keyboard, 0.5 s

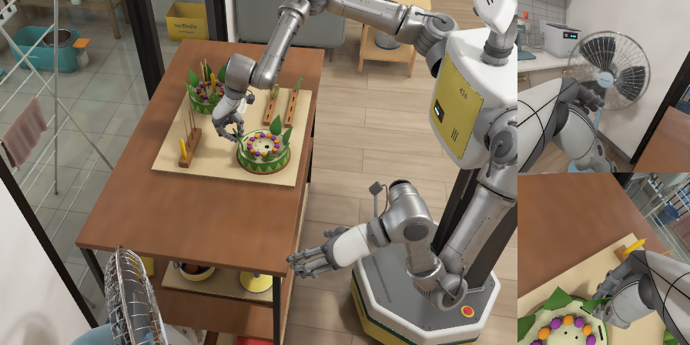R -98 1037 1141, 35 93 7, -91 36 -19, 3, tips 17 41 134, 26 60 136, 7 61 135, -10 43 70. L 92 927 643, -58 68 45, 67 9 73, 104, tips 9 10 133, 25 -112 135, 6 -113 135, -11 -113 131. Camera 1155, -2 73 69, 100 3 0

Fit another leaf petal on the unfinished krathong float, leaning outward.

R> f11 s1 i1 e1 x3
